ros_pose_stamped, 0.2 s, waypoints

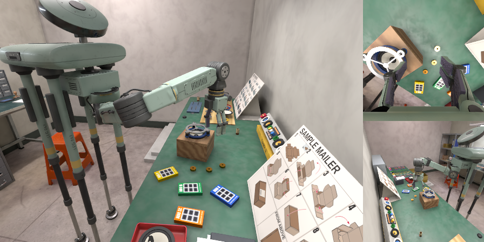R 690 173 175, -1 0 -100, 88 -48 -1, 78. Base. Camera 947 -542 533, -47 79 -40, 87 50 -2
pose: {position: {x: 0.6903, y: 0.1729, z: 0.1754}, orientation: {x: -0.859, y: -0.512, z: 0.004, w: 0.002}}
gripper: {position: 0.0778}
base: {forward: 0.0000, left: 0.0000, turn_left: 0.000}

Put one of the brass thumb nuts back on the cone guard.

pose: {position: {x: 0.7499, y: 0.1496, z: 0.1254}, orientation: {x: -0.859, y: -0.513, z: 0.002, w: 0.000}}
gripper: {position: 0.0383}
base: {forward: -0.0004, left: 0.0002, turn_left: 0.000}
